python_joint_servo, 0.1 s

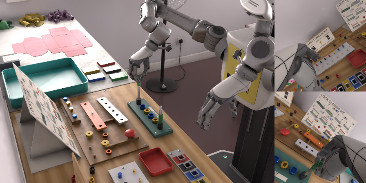R joints 85 84 -65 128 -107 75 -111, 517 -232 152, 5 1 -100, 100 0 5, 11, tips 16 35 134, 26 60 135, 7 64 135, -11 46 60. L joints 76 93 -38 134 90 -87 63, 518 319 296, 0 0 -100, -100 0 0, 104, tips 9 10 133, 25 -112 135, 7 -113 135, -11 -113 131. Torso joints 572. Base. Camera 1088 926 882, -37 -76 -53, -90 44 0
right.servo_j([1.488, 1.459, -1.139, 2.232, -1.871, 1.303, -1.944])
right.gripper.move(0.011)
right.move_thumb(0.016, 0.035, 0.134)
right.move_index(0.026, 0.060, 0.135)
right.move_middle(0.007, 0.064, 0.135)
right.move_ring(-0.011, 0.046, 0.060)
left.servo_j([1.325, 1.616, -0.668, 2.334, 1.573, -1.524, 1.102])
left.gripper.move(0.104)
left.move_thumb(0.009, 0.010, 0.133)
left.move_index(0.025, -0.112, 0.135)
left.move_middle(0.007, -0.113, 0.135)
left.move_ring(-0.011, -0.113, 0.131)
torso.move(0.572)
base.move(0.000, 0.000, 0.000)

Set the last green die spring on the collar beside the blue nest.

right.servo_j([1.453, 1.447, -1.153, 2.249, -1.923, 1.286, -1.915])
right.gripper.move(0.000)
right.move_thumb(0.015, 0.048, 0.130)
right.move_index(0.024, 0.054, 0.133)
right.move_middle(0.007, 0.057, 0.132)
